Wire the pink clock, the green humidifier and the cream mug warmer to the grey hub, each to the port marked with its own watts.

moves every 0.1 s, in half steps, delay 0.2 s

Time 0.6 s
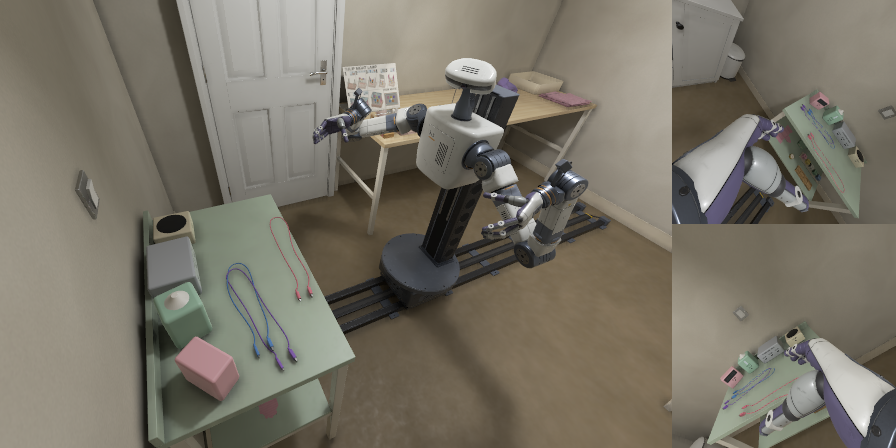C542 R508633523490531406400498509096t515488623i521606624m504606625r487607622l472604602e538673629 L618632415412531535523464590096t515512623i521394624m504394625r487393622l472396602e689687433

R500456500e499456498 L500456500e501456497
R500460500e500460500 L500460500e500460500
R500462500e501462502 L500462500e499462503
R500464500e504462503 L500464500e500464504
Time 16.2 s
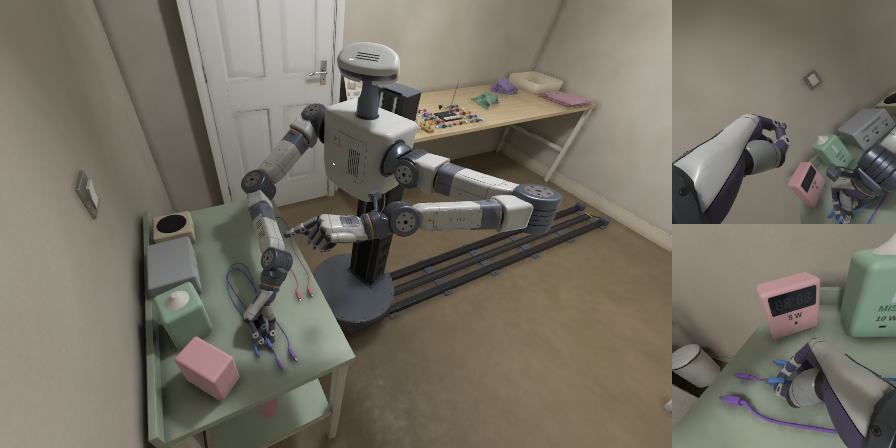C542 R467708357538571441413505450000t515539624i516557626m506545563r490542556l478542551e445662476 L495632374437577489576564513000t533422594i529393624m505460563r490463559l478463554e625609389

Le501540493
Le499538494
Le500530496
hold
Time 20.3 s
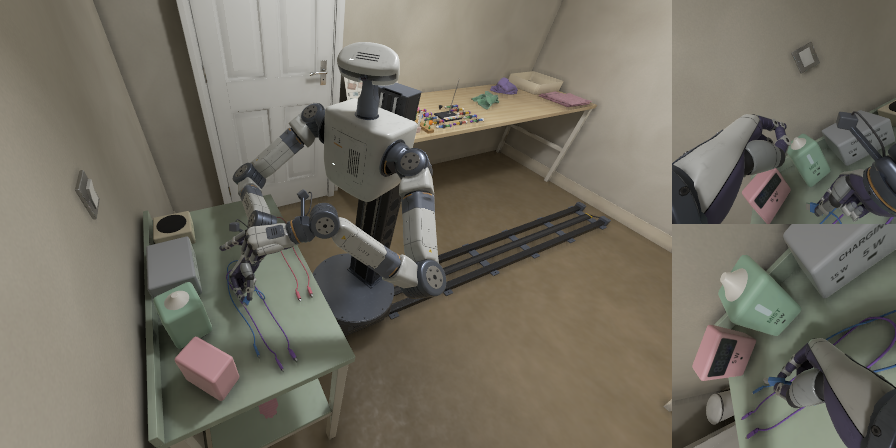C542 R448691382529533410425566500000t515539624i516557626m506545563r490542556l478542551e431672504 L452650384450586502582547532000t533422594i529393624m505460563r490463559l478463554e563664378

R479500529496524471500 L428534526493508479500
R479502529494524471500 L432536525494506480500
R479500529494524471500 L432540525494506480500
R479502529496524471500 L432544525494506480500
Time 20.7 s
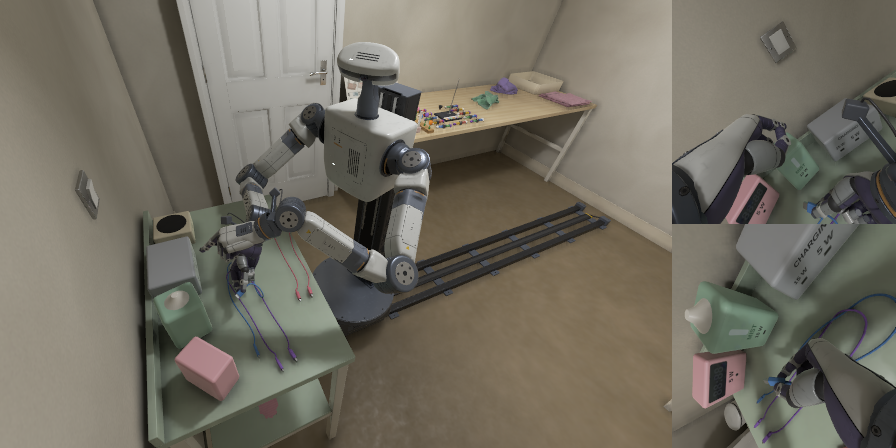C542 R443691388518525405442581510000t515539624i516557626m506545563r490542556l478542551e432677509 L436657390465594501591534524000t533422594i529393624m505460563r490463559l478463554e545660381

R479502529496526471500 L435546523494506485500
R476502528494526471500 L438550524495506487500
R477502530494526471500 L443554521496504488500
R476504531494524471500 L448556518498502492500
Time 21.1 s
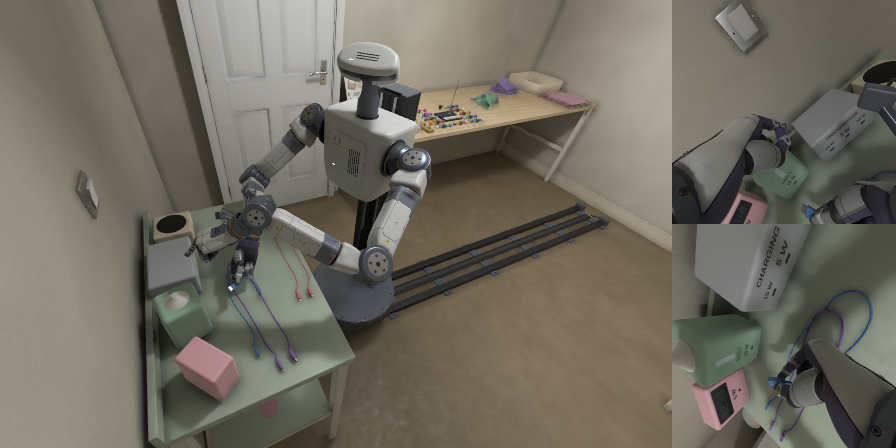C542 R438691394504518402463592516000t515539624i516557626m506545563r490542556l478542551e434681515 L423667395477597498596522519000t533422594i529393624m505460563r490463559l478463554e530658387

R475506529494524471500 L458558515498502496500
R472508528496526471500 L470554511
R473508530496526471500 L485548506
R471508531493526470500 L495542503
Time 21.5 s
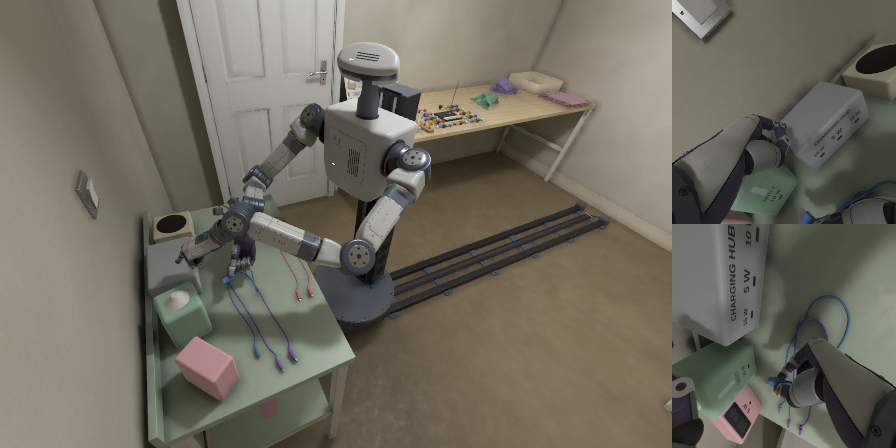C542 R432692401490515402486598516000t515539624i516557626m506545563r490542556l478542551e435684520 L413679399483598497597517516000t533422594i529393624m505460563r490463559l478463554e523660393

R467512531494524471500 L499534503
R461516529494524471500 L500530500
R459522526496520475500 L502524499
R459528521497516481500 L504524500i500497498
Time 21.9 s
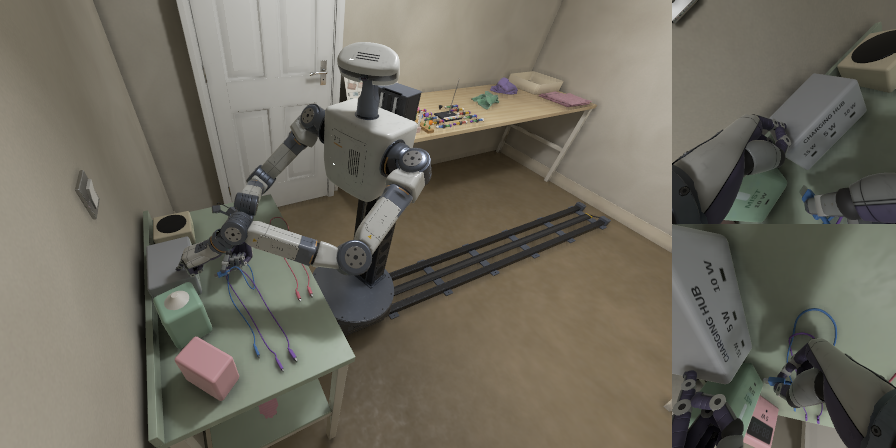C542 R425694408475515404511599512000t515539624i516557626m506545563r490542556l478542551e437687526 L411688399482598497597518516000t533422594i529393624m505460563r490463559l478463554e524663395

R463530511499510489500 L502526499i500498498
R469530501 L501528497i500498498
R480518497 Li501499498
Li501499497
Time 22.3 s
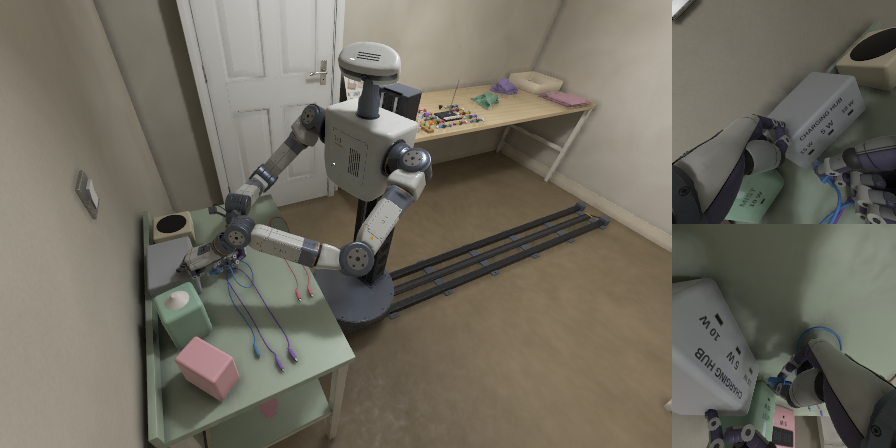C542 R417699411467516407523597509000t515539624i516557626m506545563r490542556l478542551e438688529 L412689400479598497596521516000t533422594i528390622m505460563r490463559l478463554e525665395

hold
hold
Li501500497
Li501502500
